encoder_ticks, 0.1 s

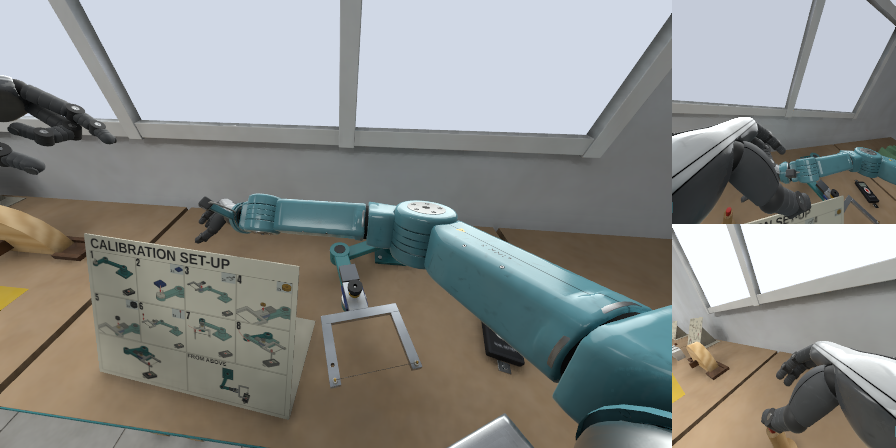R joints 82 8 -83 72 34 -36 113, 645 132 191, 13 81 -58, 99 -16 0, 45, tips 15 17 125, 24 76 125, 7 77 125. L joints 81 36 -20 84 104 -95 37, 500 172 451, -41 -71 -58, -87 50 0, 43, tips 15 -7 124, 15 -87 126, 6 -43 74. Torso joints 285. Base. Head -20 40. Camera 157 -29 549, 72 -26 -64, -34 -94 0
2983,2135,1104,2862,2431,1639,3333,45,15,17,125,24,76,125,7,77,125,2972,2455,1824,2998,3229,968,2473,43,15,-7,124,15,-87,126,6,-43,74,285,0,0,2048,1820,2504

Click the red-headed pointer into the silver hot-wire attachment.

2982,2137,1105,2867,2428,1637,3335,45,15,17,125,24,77,125,7,77,125,2971,2456,1825,3001,3230,968,2474,43,15,-7,124,15,-87,126,6,-43,73,285,9,-5,2082,1821,2504
